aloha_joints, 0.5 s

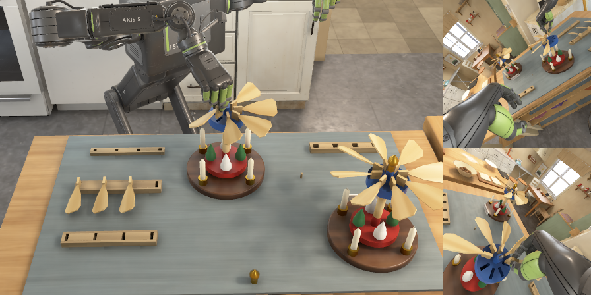R joints 131 43 -108 108 88 -70 58, 500 -150 247, 5 0 -100, 99 13 5, 0, tips 16 38 124, 18 54 125, 6 45 62, -10 43 55, -22 42 50. L joints 109 70 -57 116 106 -97 23, 360 269 310, 0 0 -100, -87 49 0, 32, tips 15 -23 124, 24 -71 125, 6 -70 126, -10 -40 66, -21 -39 60. Torso joints 359. Base. Camera 1348 -704 1008, -63 42 -66, 55 83 0
[1.896, 1.227, -0.993, 2.016, 1.855, -1.689, 0.402, 0.34, 0.015, -0.023, 0.124, 0.024, -0.071, 0.125, 0.006, -0.070, 0.126, -0.010, -0.040, 0.066, -0.021, -0.039, 0.060, 2.290, 0.759, -1.881, 1.877, 1.538, -1.219, 1.012, 0.00, 0.016, 0.038, 0.124, 0.018, 0.054, 0.125, 0.006, 0.045, 0.062, -0.010, 0.043, 0.055, -0.022, 0.042, 0.050, 0.359, 0.000, 0.000, 0.000]

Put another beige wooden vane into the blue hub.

[1.897, 1.227, -0.992, 2.016, 1.856, -1.690, 0.403, 0.34, 0.015, -0.023, 0.124, 0.024, -0.071, 0.125, 0.006, -0.071, 0.126, -0.010, -0.040, 0.066, -0.022, -0.039, 0.059, 2.277, 0.760, -1.888, 1.894, 1.515, -1.213, 1.036, 0.00, 0.021, 0.052, 0.119, 0.018, 0.040, 0.120, 0.006, 0.044, 0.063, -0.010, 0.043, 0.056, -0.022, 0.042, 0.051, 0.359, 0.000, 0.000, 0.000]
